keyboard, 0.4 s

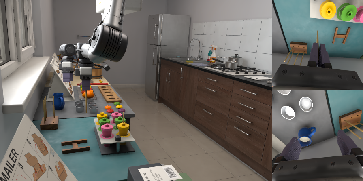R -391 277 1326, 3 99 -15, 12 -15 -98, 94. L -226 256 1050, 0 100 0, 21 0 -98, 5. Base. Camera 1262, 1 24 97, 100 -4 0

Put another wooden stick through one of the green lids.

L> d86 r19 s30 x5
